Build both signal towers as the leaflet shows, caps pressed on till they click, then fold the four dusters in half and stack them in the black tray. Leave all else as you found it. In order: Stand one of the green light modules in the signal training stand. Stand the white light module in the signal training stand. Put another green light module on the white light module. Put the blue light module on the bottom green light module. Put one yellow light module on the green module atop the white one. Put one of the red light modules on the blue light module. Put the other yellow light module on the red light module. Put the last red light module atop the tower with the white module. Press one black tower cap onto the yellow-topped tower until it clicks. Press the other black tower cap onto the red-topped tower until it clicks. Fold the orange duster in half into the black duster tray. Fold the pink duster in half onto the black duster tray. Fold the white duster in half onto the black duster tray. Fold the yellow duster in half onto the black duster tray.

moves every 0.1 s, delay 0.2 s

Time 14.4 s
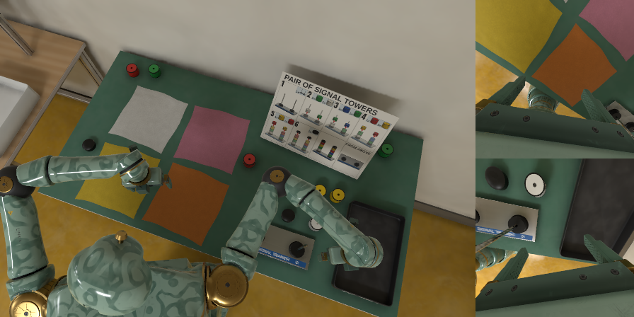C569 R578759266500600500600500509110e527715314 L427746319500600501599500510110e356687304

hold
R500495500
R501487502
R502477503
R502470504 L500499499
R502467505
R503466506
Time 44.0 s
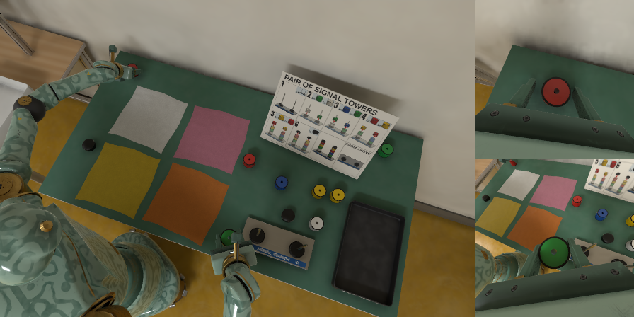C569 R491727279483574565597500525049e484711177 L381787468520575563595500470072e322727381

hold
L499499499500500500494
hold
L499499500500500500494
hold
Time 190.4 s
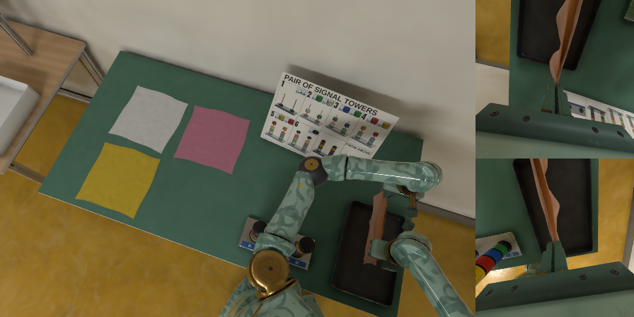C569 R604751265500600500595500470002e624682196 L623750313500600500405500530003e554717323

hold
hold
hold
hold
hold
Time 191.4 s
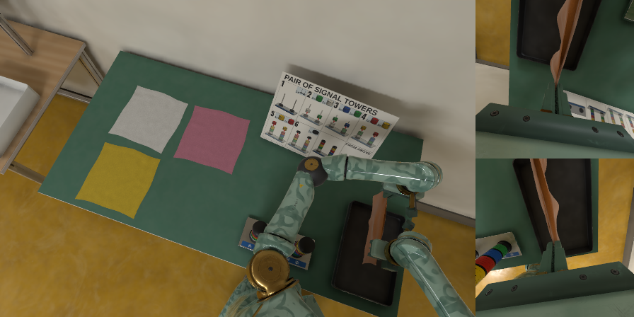C569 R604751265500600500595500470002e624682196 L623750313500600500405500530003e554717323

hold
hold
hold
R496501497 L497501498
R492502495 L493502495
R488503492 L488503492
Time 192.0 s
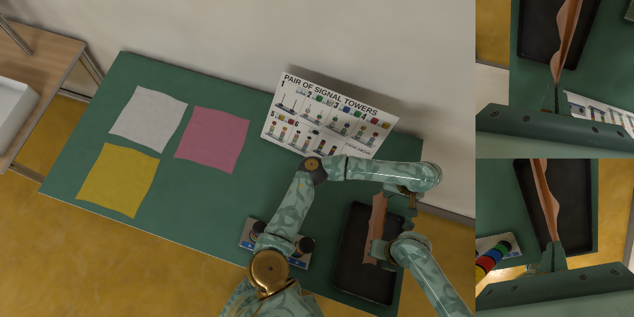C569 R604751265500600500595500470002e624682196 L623750313500600500405500530003e554717323

R485504490500501500500 L485504490
R483505488 L483505488
R481507487 L482506486499501500500
R480507487 L481507486
R481506487500501500500 L481507487500501501500
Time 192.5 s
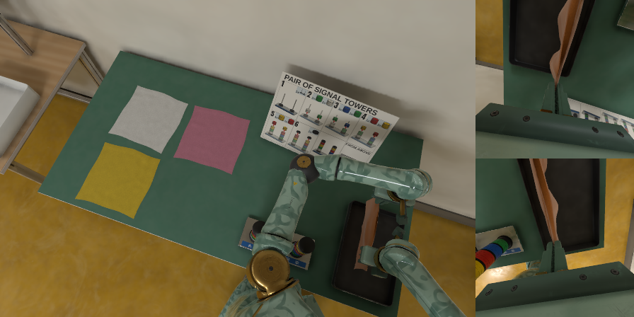C569 R597753260500600501595500469002e624681194 L616753308501600501405500530003e548718325

R482508488 L483508487
R484510490 L485510489
R489512493 L489512492499501500500
R494513496 L494513496
R497511498 L498511498
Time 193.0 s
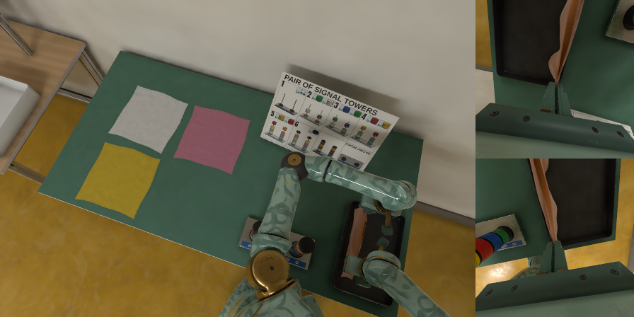C569 R587758254500600501595500468002e623679194 L607758301500600501405500531003e542720328

R500509498 L500509498
R504509498500500502500 L503509497501500501500
R508510497500500503500 L508510497502500503500
R511510496501501503500 L511510497502501504500
R511509495502500504500 L511509496501501504500
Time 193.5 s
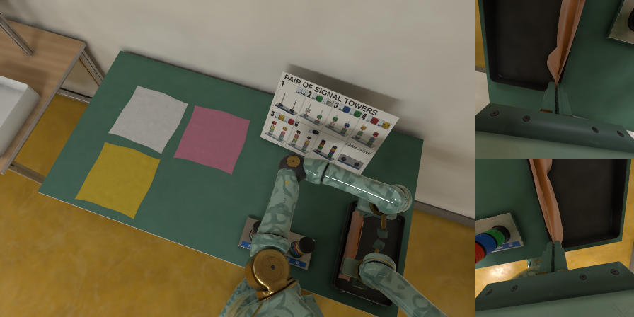C569 R587764253498600500595502468002e624682195 L607764300499600501405499532003e541723327

R510509495502500504500 L510508496501500503500
R511509495501500504500 L511508496502500503500
R511509496501500505500 L511508496502500504500
R511509495502500505500 L511509496502500505500
R510510495502500505500 L510509496502500505500
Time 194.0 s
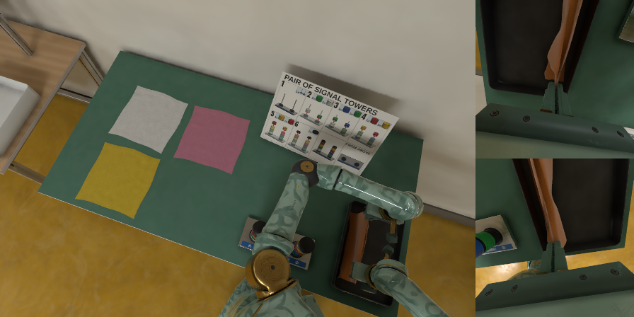C569 R594770251491600503594510468002e632688190 L613769298491600503406490532003e550725324

R509510496502500506500 L509510496502500505500
R509510496502500506500 L510510496502500505500
R510510496501500505500 L510510497503501506500
R510510496501500505500 L510510497503501505500
R509511495502500505500 L509510496502500504500
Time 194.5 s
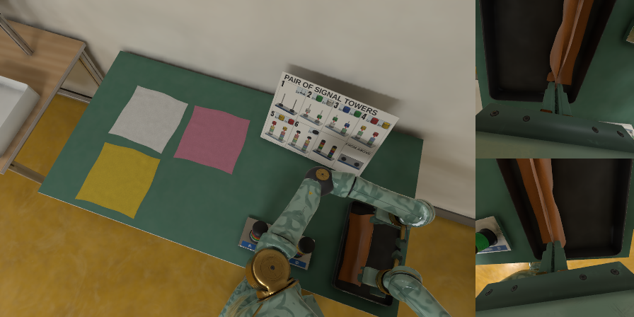C569 R600776249480598507593521469002e640697183 L619775296480598506407479531003e561726318

R509510495502500505500 L509510497502500504500
R509510496501500505500 L510510497502500505500
R510510496501500504500 L510510497502500505500
R509510495501500504500 L509510497502500504500
R509511495501500504500 L509510496502500503500
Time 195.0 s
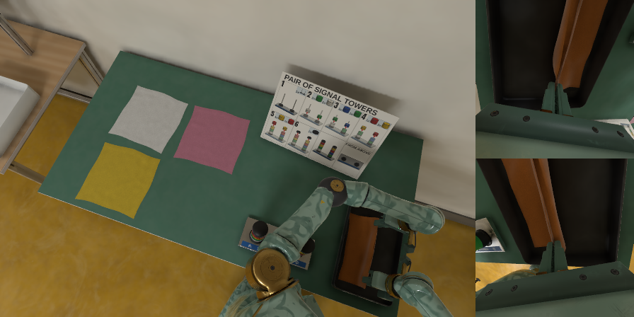C569 R605782247471595510590531470002e644706176 L625781294470595510410469530003e570727310

R509511496501500503500 L510510496501501502500
R510509496501500502500 L510509497501501502500
R510507495500500502500 L511508497
R511506495 L512506496501500500500
R511505495 L512504496501500500500
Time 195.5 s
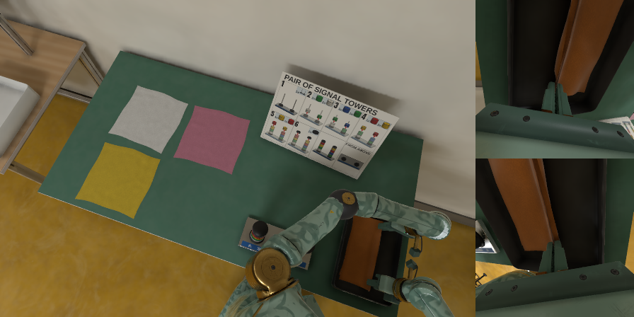C569 R611787245465593512588537470002e647713171 L631787292465593511412463530003e578730301

R507502496500500500500 L507502498
hold
hold
R499499500
hold
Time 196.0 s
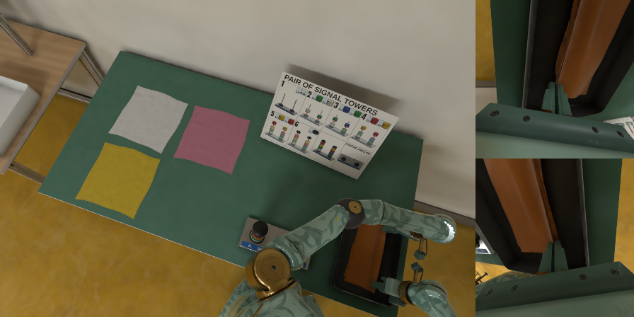C569 R615789244464593512588538470002e648715168 L634788291465593512412463530003e582731294

hold
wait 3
R499498499500500500511 L500498500500500500510
R500497499500500500522 L501497500500500500521
R501497500 L501497500
R502498500 L501499500
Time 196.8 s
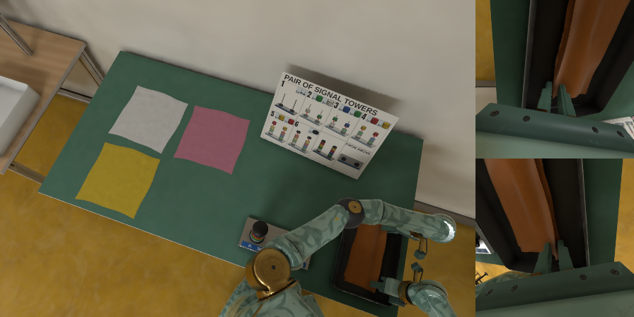C569 R615789244464593512588538470024e648715168 L635788291465593512412463530024e582731294

R501497500 L502497499
R501496499 L502496498
R503494498 L503494498
R505491498 L505492498
R507488497499500499500 L507488497
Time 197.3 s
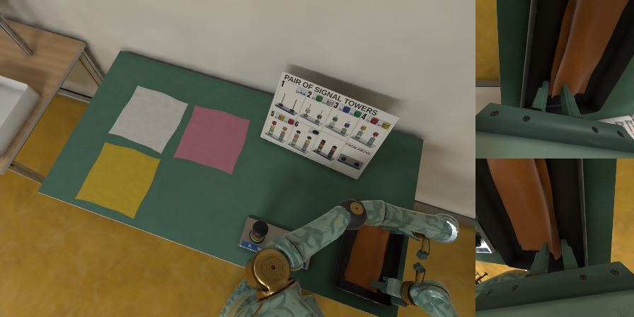C569 R616787243465593512588538470024e648715168 L636787291465593512412463530024e583730293

R509485497499500498500 L509484496500500498500
R509482497499500497500 L509482496499500496500
R508481497499500496500 L508481497499500496500
R504488498 L505488499499500498500
R501496499499500499500
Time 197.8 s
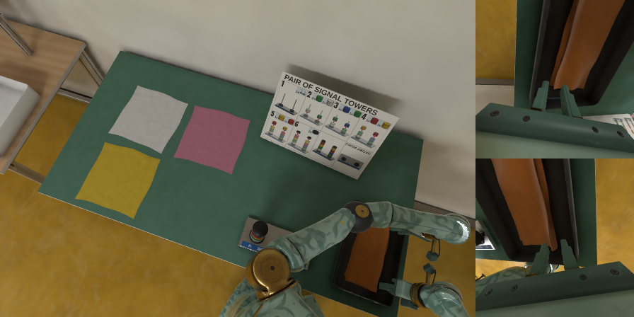C569 R621780242468594511589534470024e648710166 L640779289468594511411466530024e585726291

hold
hold
hold
hold
hold
hold
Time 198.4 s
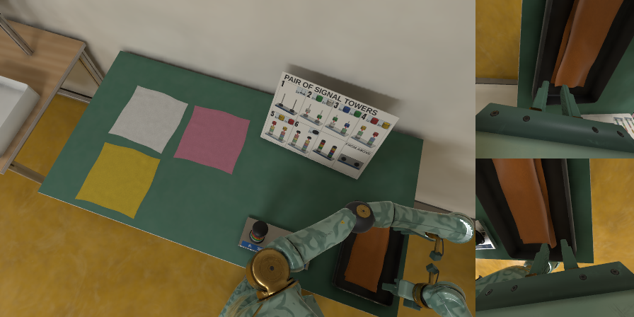C569 R622778242469595510590532469024e648707166 L641777289469594510411467530024e586724290

hold
R499493501500500498504e498490503 L499493501500500498504
R499486502499500497509 L498486502499500496509
R496479505498500495500 L496479505498500495500
R494476509498500494505 L495476509498500494505
R492474513498499493500 L491474514497500493500
R488475517498499492504 L487475518497499492504
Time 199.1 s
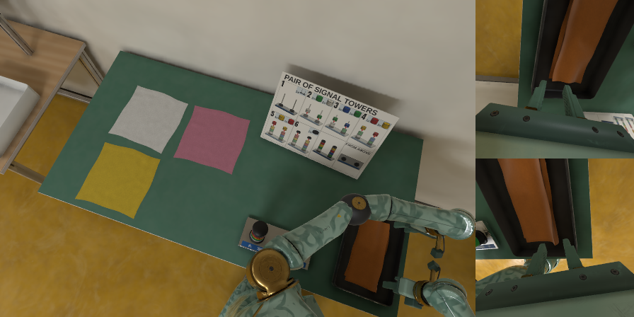C569 R621771243475596508591526469038e647701168 L640770290475596509409474531039e583722296

R484477522497500492500 L483478521497499493500e474497530
R482479524497500493505 L481479524498499493505
R482481525498499493500 L480481526498499493500
R482481524498499493504 L480481525497500493504
R483483522498500493500 L482484522497500495500
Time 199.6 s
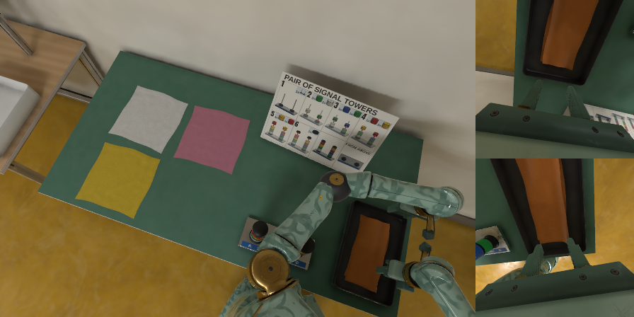C569 R613759254489599503594512469047e638689181 L632758302490599504405489531047e570718312

R485485519499500494505 L485486519498499496505
R489489514499499496500 L489489514499499496500
R492492509 L492492509500500497500
R496496504500500499500 L496496504
L499498501
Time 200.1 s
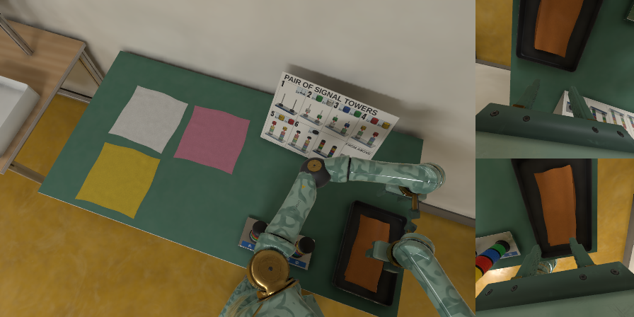C569 R605751265499600500595501470056e625683195 L624750312500600500405500530056e556717322

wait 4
L500500499
hold
hold
L500499499
hold
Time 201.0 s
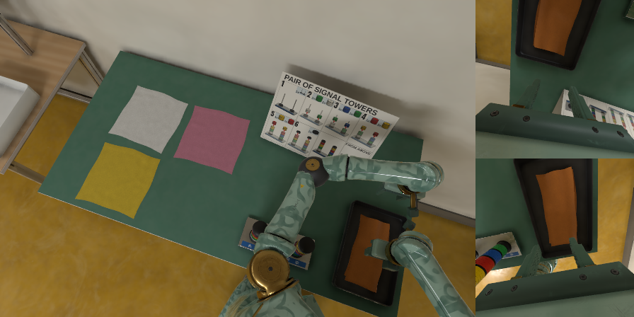C569 R605751265500600500595500470056e624682196 L624750313500600501405500530056e555716322

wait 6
B499501502
B497505508
B493511517
R498499501500500499500 B489517526
R497499501 B485523535
B481527543
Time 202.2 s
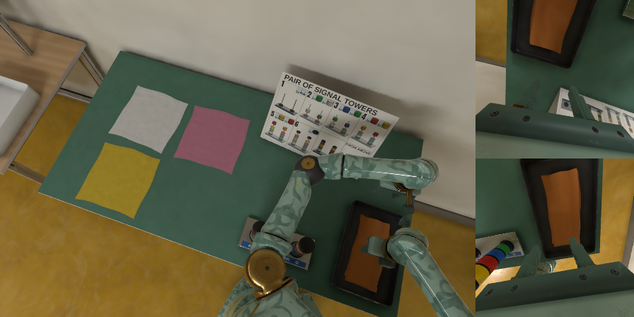C569 R601751268499600500596501472056e621682200 L619750317500600501404500528056e549716324

B478531550
B477534555
B474538560
B473538561
B473539561
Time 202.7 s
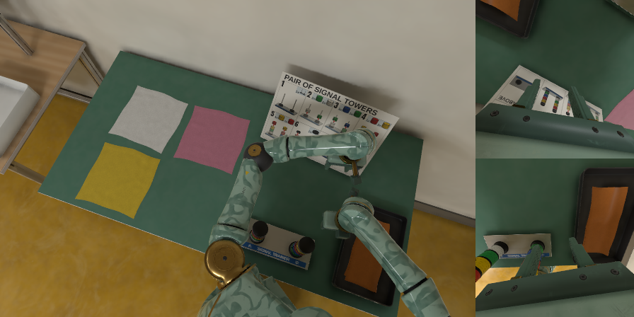C569 R568751289500600500599500489056e600682225 L578750340500600501401500511056e508716335

B474538560
B475536557
B476534554
B479531549
L500499499500500500500 B482527542
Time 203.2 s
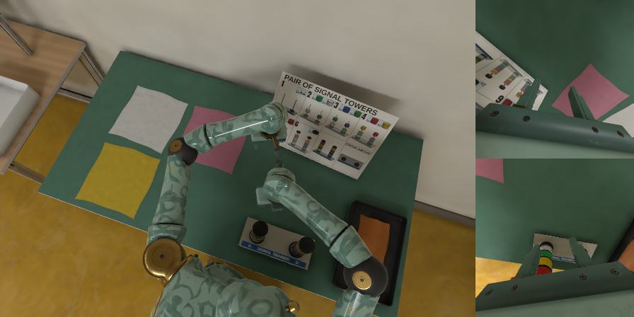C569 R520751307500600500599500513056e567682252 L517750359500600501401500487056e451716338

B486521533
B490516525
B493511516
B497505507
B499505504
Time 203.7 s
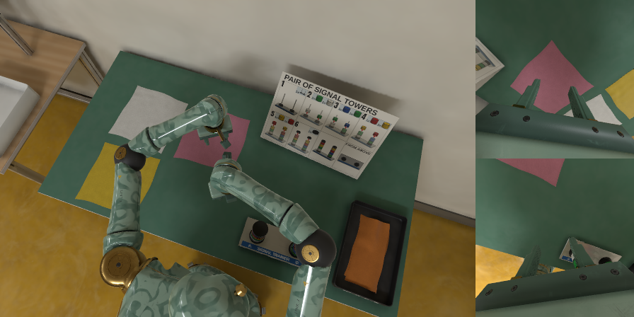C569 R488751312500600500596500527056e542682265 L477750363500600500404500473056e415716332

L503499499 B499513506
B499523509
B499531513
B498538517
B498544519
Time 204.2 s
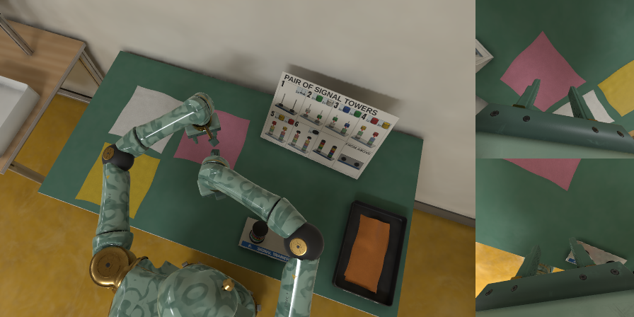C569 R479750315500600500595500530056e534682269 L467749365500600501405500470056e404716333

B498548521
L498500500 B497550522
B497550522
R500499499 B497548521
B497543519
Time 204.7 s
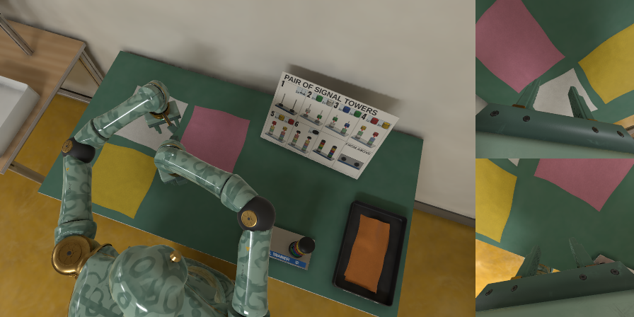C569 R448751327500600500593500537056e506682285 L432750376500600500407500463056e373716339

B498538517
B498530513
B499522509
B500512505
hold
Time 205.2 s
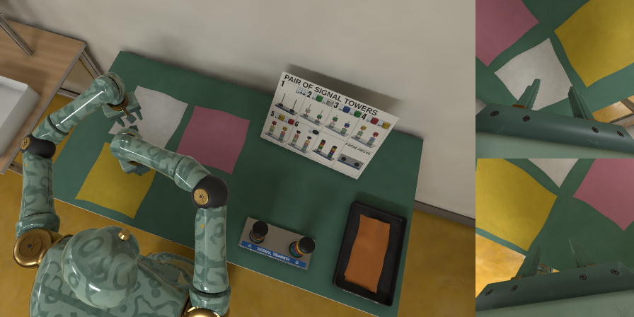C569 R418751335500600500590500544056e480682297 L399750382500600500410500456056e343716341

hold
hold
hold
hold
hold
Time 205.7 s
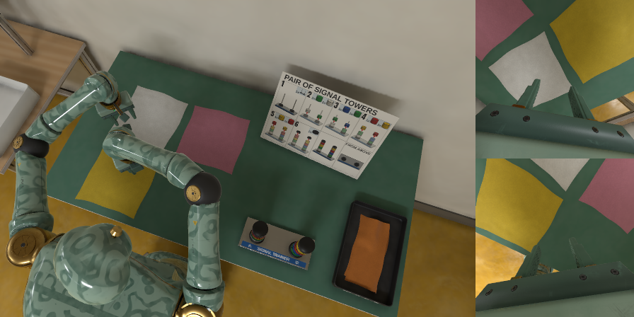C569 R415751336500600500590500544056e476682299 L395750383500600501410500456056e339716342

hold
hold
hold
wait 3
B502499500
B507497499
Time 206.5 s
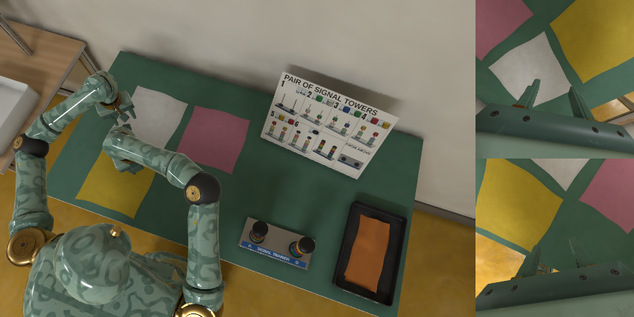C569 R415751336500600500590500544056e477682299 L395750383500600500410500456056e339716342

B510495498
B509495498
B506497499
hold
hold
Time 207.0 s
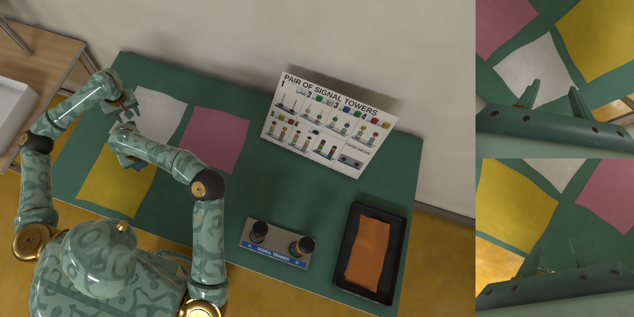C569 R419751339500600500590500544056e480682301 L399750386500600500410500456056e342716345

hold
hold
R507501502500498500500 L504501500500498500500
R514503504500496500500 L507502501500496500500
R522505507500494500500 L512504502500494500500
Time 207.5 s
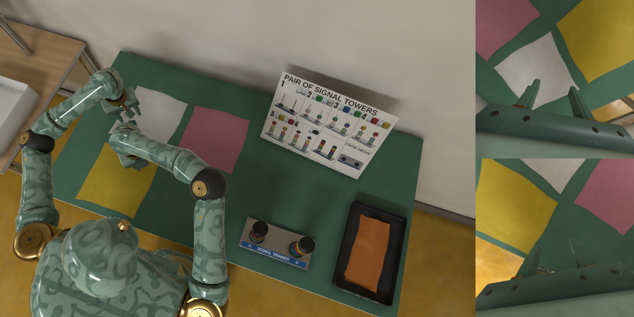C569 R419751339500600500590500544056e480682301 L399750386500600500410500456056e343716345

R529506509500492500500 L516506503500492500500
R534507511500491500500 L519508503500491500500
R536508513500490500500 L520508503500490500500
R537508514500489499500 L521508503500489500500
R537508514500489499500 L521508502501489500500
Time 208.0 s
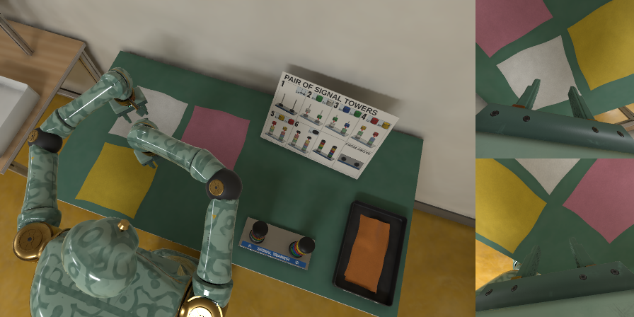C569 R432754344500600500583500555056e491686302 L407753388500600500416500445056e350717347

R536508514500490500500 L521508502501489499500
R536508514500490500500 L522508502500490499500
R536508515500489499500 L522508501500490500500
R535508515500489499500 L522508501500489500500
R535508515500489500500 L522507501501489500500
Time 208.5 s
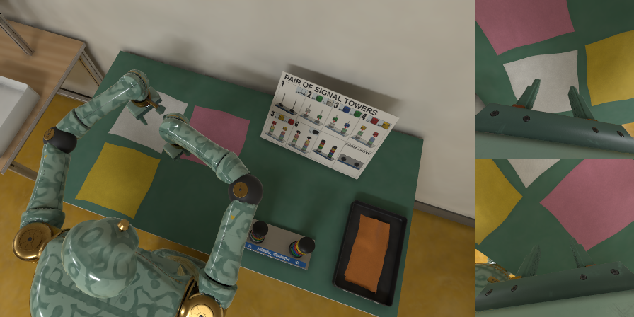C569 R452759352499600500570500571056e505694301 L418758390500600500430500429056e361718348

R536508515500489500500 L523508501501489500500
R535508516500490499500 L524508500500489500500
R534508516500490499500 L523508500500489500500
R533508516500489500500 L523508500501489499500
R533509516500489500500 L524509500501490499500
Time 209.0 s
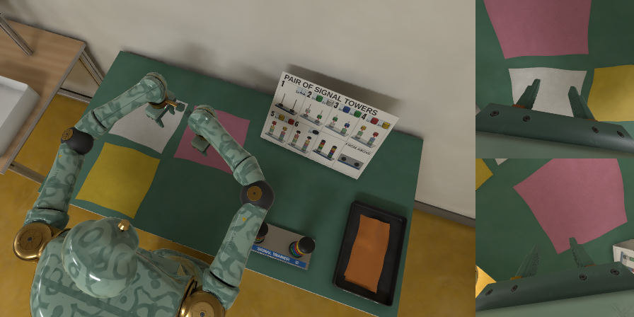C569 R472763361500600500554500584056e511703300 L431763390499600499447499415056e374719347

R529513516501490499500 L523512500500491500500
R525516514501491499500 L520516499500491500500
R520518511500493500500 L515519499501493500500
R514519508500495500500 L511519499501495500500
R508516506501497499500 L507516499501496500500
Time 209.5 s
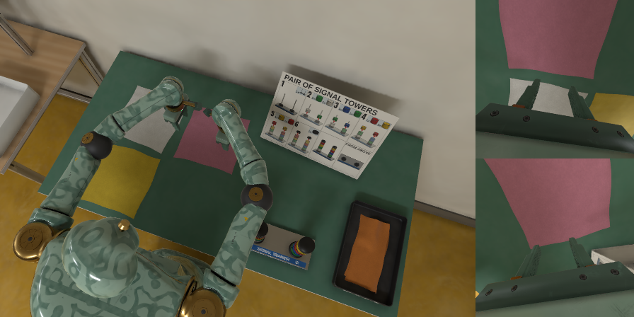C569 R489770370500600500536500593056e511711301 L444770390500600499464499407056e388720344

R505511504501498499500 L505511499500497499500
R502505502 L502505499
hold
hold
hold
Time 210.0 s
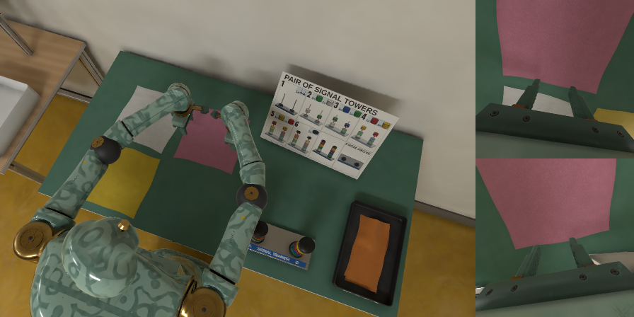C569 R494778373500600499530501595056e508717302 L448777390500600499471499404056e393723342

hold
L500500500
hold
R499499500
hold
hold
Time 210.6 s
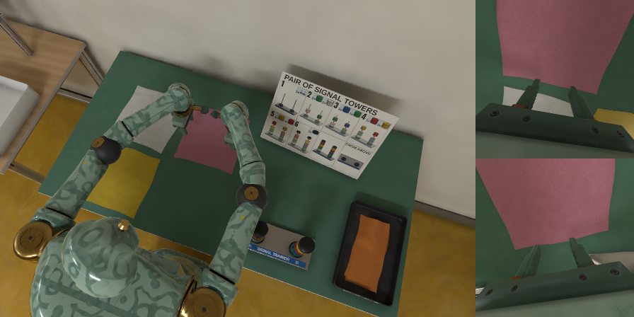C569 R494778374500600500530500595056e508717302 L448777390500600500470500404056e393723342

hold
R500499499
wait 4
R500502500 L499502499
R500506501 L499505499
R499510502 L499509500
R499512502 L499511500501500500500
R499513502 L499512500
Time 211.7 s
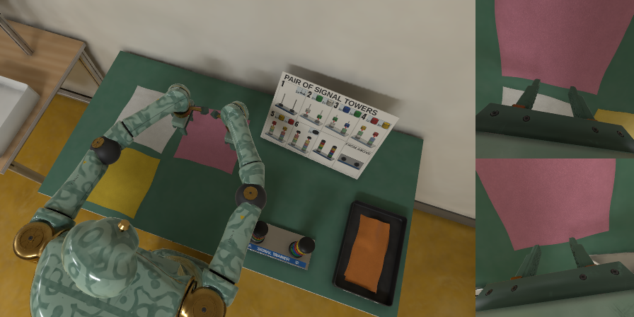C569 R494779374500600500530500595056e507717303 L448779390500600500470500404056e393724342

R499512502501499500500 L499512500
R500512501 L500512499
R500513501 L500512499
R500512501 L499511500
R500510501 L499509500
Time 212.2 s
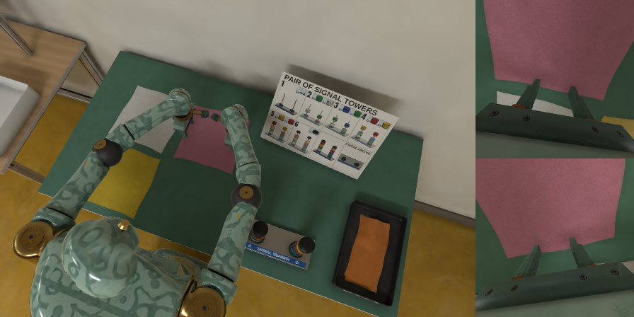C569 R494787375500600500529500596056e504722304 L447786390500600500470500405056e393728341

R500507500 L500506499
R500505500 L500504499
L500502500
hold
hold
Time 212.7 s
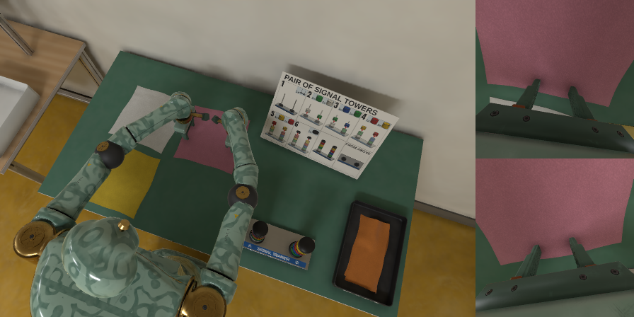C569 R494792376500600500529500596056e502725304 L447790390500600500470500404056e394730341

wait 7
R499501499 L500501499
hold
R500501500
L500501500
hold
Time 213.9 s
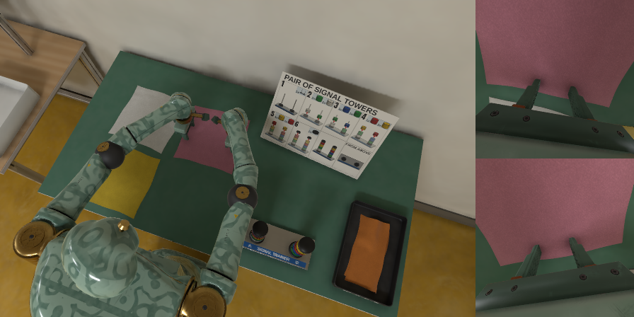C569 R494792376500600501529499596056e502725304 L447790390500600500470500404056e395730340

hold
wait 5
R499501500500500500494 L500501500500500500494
hold
R500501500
hold
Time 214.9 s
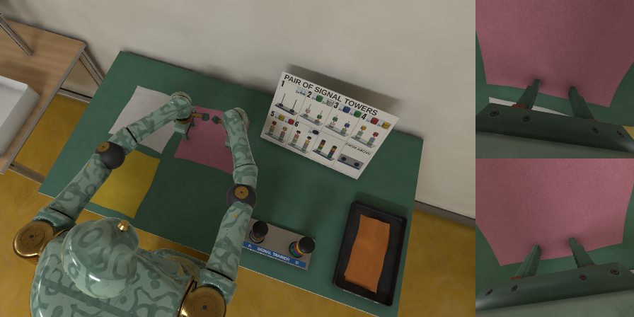C569 R494792376500600500529500596050e501725304 L447790390500600500470500404056e395730340

hold
hold
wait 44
R500501500500500500493 L500501499500500500493
hold
hold
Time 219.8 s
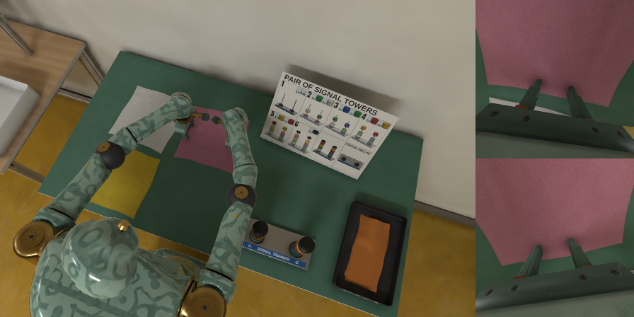C569 R494792376500600500529500596050e501725304 L447790391500600500470500405051e395730340

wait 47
R500501500500500500493 L500501500500500500493
hold
hold
R500501500501500500497 L500501500500500500497
hold
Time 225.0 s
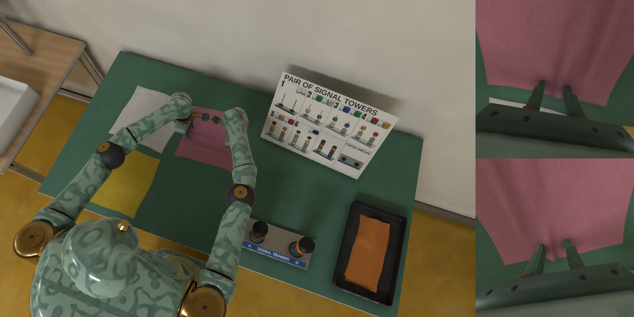C569 R494792376500600500529500596037e500725304 L447790390500600500470500404037e395730340

hold
hold
R500501500500500500496 L500501500500500500495
hold
R500501500500500500497
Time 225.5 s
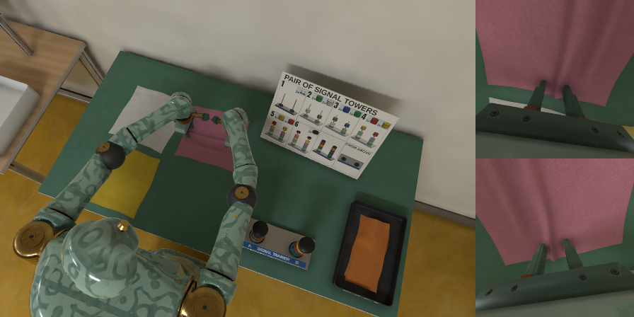C569 R493792376500600500529500596034e501725304 L447790390500600500470500404034e395730340

hold
hold
hold
R500501500500500500495 L500501500500500500493
hold
hold
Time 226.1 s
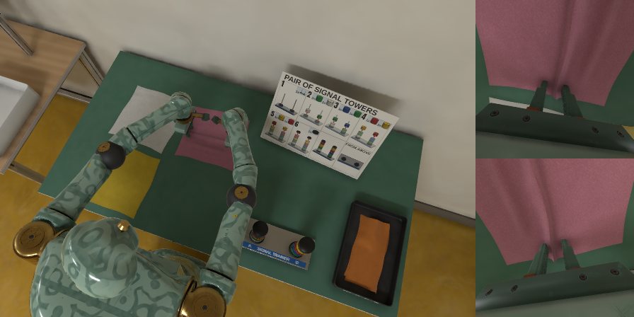C569 R493792376500600500529500596027e501725304 L447790390500600500470500405029e395730340

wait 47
R500501500500500500493 L500501499500500500493
hold
hold
R500501500500501500497
hold
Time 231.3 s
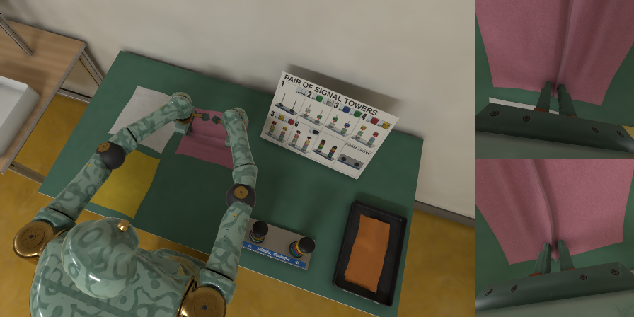C569 R494792376500600500529500596015e501725304 L447790390500600500470500405016e395730340

hold
hold
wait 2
R500501500501500500503
hold
R500501499500500500497
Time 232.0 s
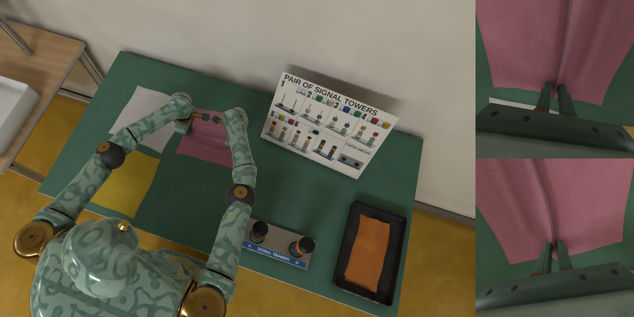C569 R493792376500600500530500595013e500725304 L447790390500600500470500405016e395730340

hold
hold
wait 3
R500501500500500500503
hold
R500501499500500500497
